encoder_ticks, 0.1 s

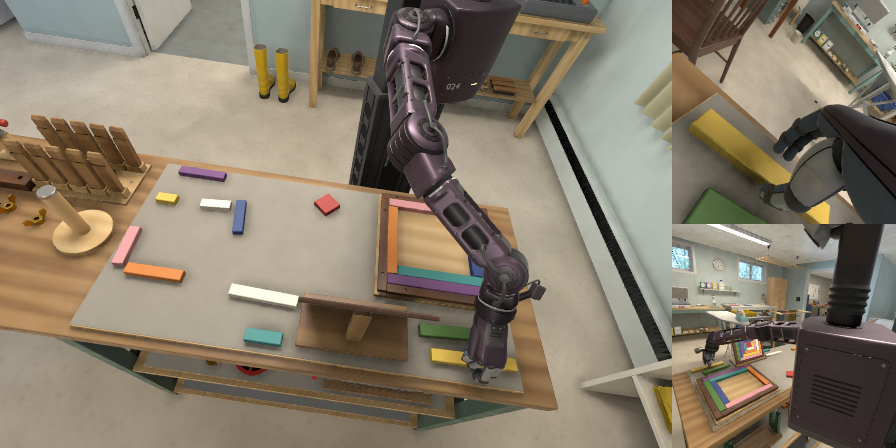R joints 81 25 -101 47 61 -51 62, 697 -226 39, 0 0 -100, 92 -40 0, 32, tips 12 17 104, 20 61 105, 6 61 105, -8 34 55, -18 33 50. Torso joints 647. Base. Camera 743 -583 665, -54 25 -81, 31 95 9
2973,2331,897,2580,2741,1467,2750,32,12,17,104,20,61,105,6,61,105,-8,34,55,-18,33,50,647,0,0,2048

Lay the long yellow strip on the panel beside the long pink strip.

2962,2319,892,2557,2742,1479,2752,31,13,17,104,20,61,105,6,61,105,-8,34,55,-18,33,50,647,0,0,2048
